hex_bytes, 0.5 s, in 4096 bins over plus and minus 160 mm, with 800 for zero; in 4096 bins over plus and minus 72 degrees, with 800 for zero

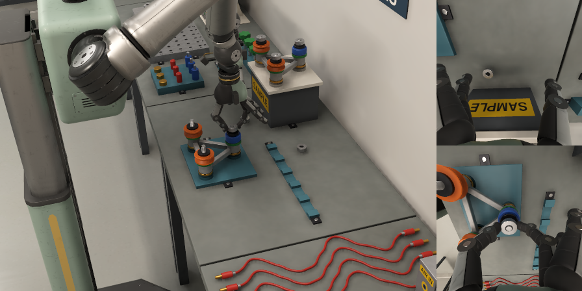R -14 948 1515, 1 100 0, 96 -1 29, 23, tips 0 -22 145, 23 97 133, 0 19 146, -23 94 137. L -12 971 1774, 1 100 0, -14 1 99, 126, tips 0 76 145, 23 -102 129, 0 -74 147, -23 -102 130. Base. Camera 1067, -3 56 83, 100 6 0

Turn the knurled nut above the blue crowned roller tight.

7E07FA7FE8017FDE86EF78008157FC80078D8498008008008007BE834800800800800800800000800800800800800800800800800800800800800800800
